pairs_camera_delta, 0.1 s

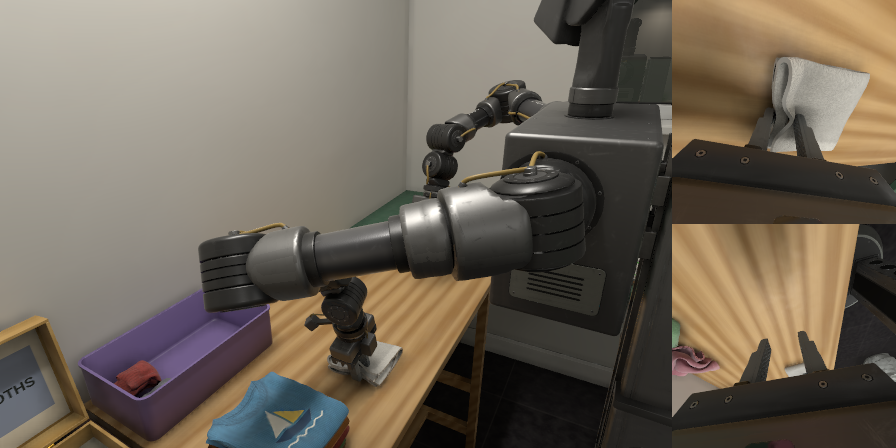R 256 46 1232, -14 99 9, 83 17 -53, 39. L 53 310 951, 17 80 57, 49 -57 66, 30. Base. Camera 662, -4 -93 -37

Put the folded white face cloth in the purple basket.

R: position x=+0 y=+0 z=+0 | L: position x=+2 y=-1 z=+3 grip=-4 | base forward=+0 left=+0 turn_left=+0.0
